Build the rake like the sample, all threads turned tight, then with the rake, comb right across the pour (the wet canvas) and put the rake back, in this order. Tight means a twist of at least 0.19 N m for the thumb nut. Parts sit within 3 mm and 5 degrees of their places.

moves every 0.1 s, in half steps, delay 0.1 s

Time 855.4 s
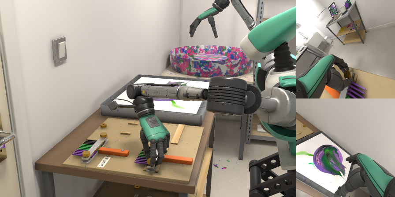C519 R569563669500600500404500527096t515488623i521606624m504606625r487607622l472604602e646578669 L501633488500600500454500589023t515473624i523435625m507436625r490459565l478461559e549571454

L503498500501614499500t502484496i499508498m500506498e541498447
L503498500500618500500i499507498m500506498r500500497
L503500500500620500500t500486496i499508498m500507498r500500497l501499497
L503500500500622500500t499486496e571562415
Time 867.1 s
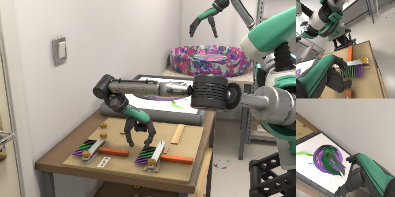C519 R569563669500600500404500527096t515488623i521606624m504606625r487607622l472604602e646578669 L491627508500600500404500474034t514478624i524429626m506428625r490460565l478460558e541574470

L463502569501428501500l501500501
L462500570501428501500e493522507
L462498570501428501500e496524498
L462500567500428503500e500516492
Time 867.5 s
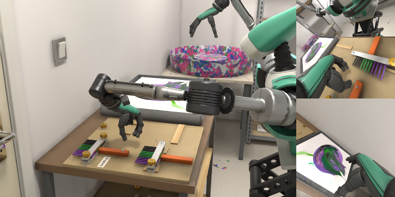C519 R569563669500600500404500527096t515488623i521606624m504606625r487607622l472604602e646579669 L483627523501600500429501429034t514478624i524429626m506428625r490460566l479460559e538579474

L462498567500428503500e499508493
L463498569500428503500e502500493
L462500570501428504500e502492496
L462498570501428504500e503484500
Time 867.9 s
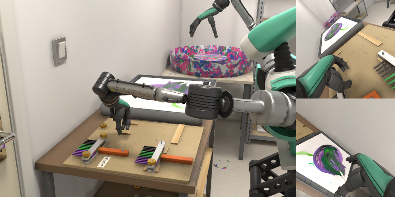C519 R569563669500600500404500527096t515488623i521606624m504606625r487607622l472604602e646579669 L476627537501600499474499403034t514478624i524429626m506428625r490460566l479460559e538581474

L462498570503428503500e503478509
L463500569501428501500
L463498569500428503500
L462498570500428506500
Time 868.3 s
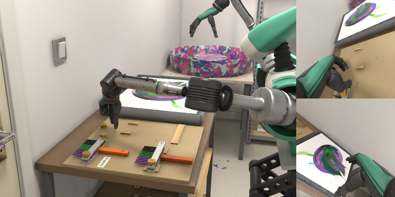C519 R569563669500600500404500527096t515488623i521606624m504606625r487607622l472604602e646579669 L468627552501600500526499403034t514478624i524429626m506428625r490460566l479460559e538577477

L462496570500428506500
L462496567500428503500
L465496562500428503500e504482579
Re504498499 L469498555500430503500e505500578
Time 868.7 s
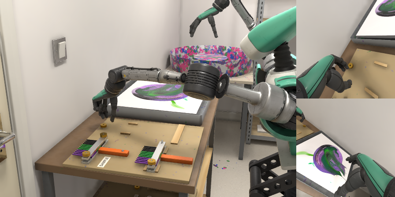C519 R569563669500600500404500527096t515488623i521606624m504606625r487607622l472604602e646579669 L460627566501600500570499429034t514478624i524429626m506428625r490460566l479460559e538571490

L475506546498448504500e500518569
L479506539498470504500e503528555
L491514522500488503500
L494504508
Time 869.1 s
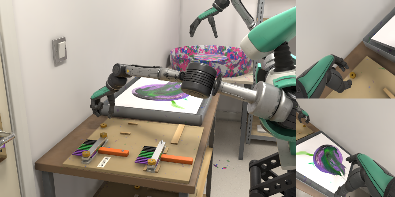C519 R569563669500600500404500527096t515488623i521606624m504606625r487607622l472604602e646578669 L456629575501600500589499455034t514478624i524429626m506428625r490460566l479460559e538574504

hold
hold
hold
hold
L499524499499498499500
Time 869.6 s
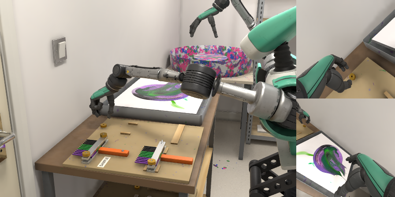C519 R569563669500600500404500527096t515488623i521606624m504606625r487607622l472604602e646578669 L455629576500600500589500455034t514478624i524429626m506428625r490460566l479460559e538575505

L497548497e494528500
L497552497e493532496
L497538497e496520496
L500520500
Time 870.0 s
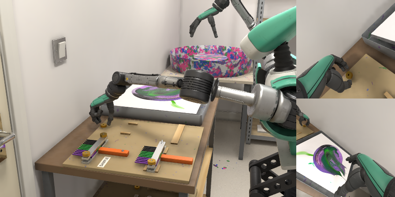C519 R569563669500600500404500527096t515488623i521606624m504606625r487607622l472604602e646578669 L454638575500600500590499456034t514478624i524429626m506428625r490460566l479460559e537580505

hold
hold
hold
Lt501498500i500503500m500502500
Lt501492500i500506500m500508500
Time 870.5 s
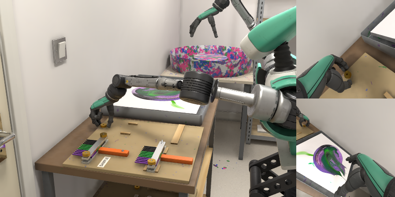C519 R569563669500600500404500527096t515488623i521606624m504606625r487607622l472604602e646578669 L455639575500600500590499456034t514478624i524429626m506428625r490460566l479460559e537581506

Lt500491500m500510500
Lt500496500i500506500m500505500
Li500505500
Lt500495499i500503499m500502499r500500499
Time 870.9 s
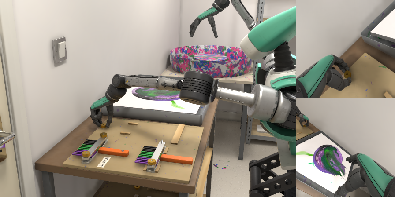C519 R569563669500600500404500527096t515488623i521606624m504606625r487607622l472604602e646578669 L455639575500600500590500456021t515472624i524436626m506436625r490460566l479460559e537581506

L501500499t501489497i499504498m500505498r500500497l500500498
Lt501488497
L500496500t501489497i499505499m500507498r500500497l501500497
L500476500r500500497
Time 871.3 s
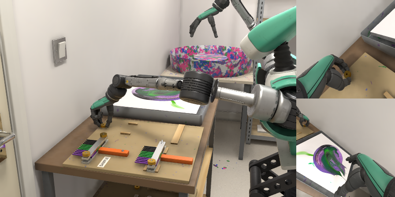C519 R569563669500600500404500527096t515488623i521606624m504606625r487607622l472604602e646578669 L455639575500600499590499456019t515470624i523437625m507436625r490460564l479460557e537581505

L501456499r500500497l501499498
L507448493r500500497l500500498
L517452486500494500500
L530468477500474500500r500499497l500500498
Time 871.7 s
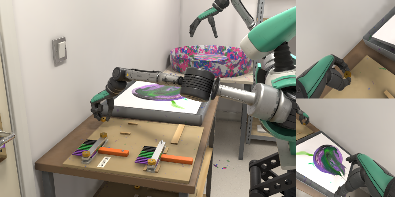C519 R569563669500600500404500527096t515488623i521606624m504606625r487607622l472604602e646578669 L456631574500600499590500456018t515470624i523437625m507437625r490460560l479460554e538578504

L542484466500450500500
L562494449500428500500t501488497m499507497r500499497l500499498e516442465
L578496437500416500500t501487496i499506498r500499498l500499498e515454461
L586496431500412500500t502485496i499507498m499508497
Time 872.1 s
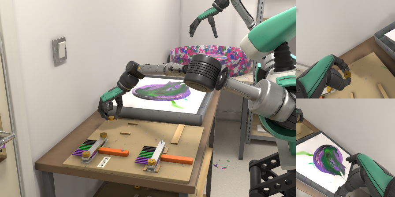C519 R569563669500600500404500527096t515488623i521606624m504606625r487607622l472604602e646578669 L466628566500600500600500495018t515470624i523437625m506437625r490459557l478459552e540567497

L585496430500412500500t502484496m500509497r500499499l500499499
L585496430499412499500r499499499
L586496431499412499500t501485495r499499499e516472496
L588496430500412497500e514474495
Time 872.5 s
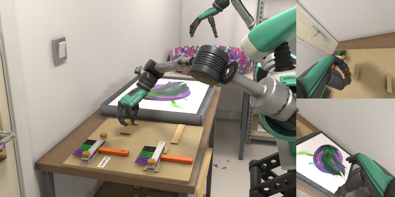C519 R569563669500600500404500527096t515488623i521606624m504606625r487607622l472604602e646578669 L484627551499600501584500555018t516470624i524437625m506437625r490458556l478458551e543559491

L588498430500410497500e512482489
L588496430499410496500e509488483
L588498430499412496500e509488478
L586496431499412496500e515482469
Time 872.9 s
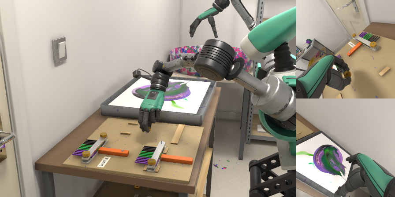C519 R569563669500600500404500527096t515488623i521606624m504606625r487607622l472604602e646578669 L502627536499600501534499594018t516469624i524437625m507437626r490458556l478458551e546555487

L582498435500416497500e513486465
L555498459499446496500
L522498485499478496500
hold
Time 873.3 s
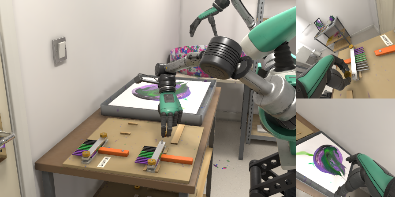C519 R569563669500600500404500527096t515488623i521606624m504606625r487607622l472604602e646578669 L515626525500600501488499599017t516469624i524437625m507437626r490458556l478458551e549552480

Lt500490497i499504499m499507497r500499500
hold
hold
L490506501500502500500m500506497
